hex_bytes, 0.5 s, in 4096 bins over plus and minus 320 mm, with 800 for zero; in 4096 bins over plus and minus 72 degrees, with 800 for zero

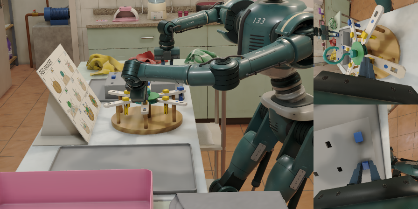R 29 619 2238, 0 100 1, 100 0 0, 21. L -58 567 1766, 16 65 75, -12 76 -64, 0. Base. Camera 697, -1 32 95, 100 3 0

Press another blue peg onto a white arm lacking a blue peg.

8058017F7800800800FFF800800800800800800FF9800800800
